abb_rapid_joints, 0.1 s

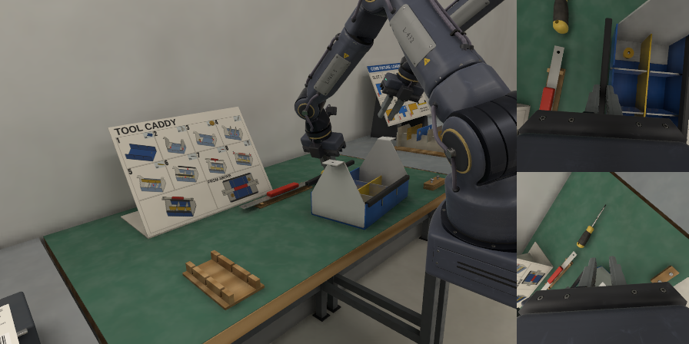R joints -51 17 -52 118 -19 23 -123, 481 -221 1070, 50 -2 -87, -59 -74 -32, 22. L joints -36 55 -35 91 48 46 75, 517 4 942, 5 -42 -91, -99 -12 0, 11. Torso joints 575. Base. Camera -103 781 1253, 74 -60 -30, -65 -76 -6
T_ROB_R: MoveAbsJ [-51.2,17.2,-52.1,117.6,-19.0,22.7,-123.1], vmax, fine, tool0;
T_ROB_R: g_MoveTo 21.7;
T_ROB_L: MoveAbsJ [-36.3,54.8,-35.1,91.2,47.7,45.8,75.4], vmax, fine, tool0;
T_ROB_L: g_MoveTo 10.7;
Set_torso [574.9];
Set_base [0.0,0.0,0.0];

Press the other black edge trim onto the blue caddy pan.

T_ROB_R: MoveAbsJ [-51.2,17.2,-52.1,117.6,-19.0,22.6,-123.1], vmax, fine, tool0;
T_ROB_L: MoveAbsJ [-36.7,54.2,-34.6,93.4,48.3,44.2,74.5], vmax, fine, tool0;
T_ROB_L: g_MoveTo 0.0;
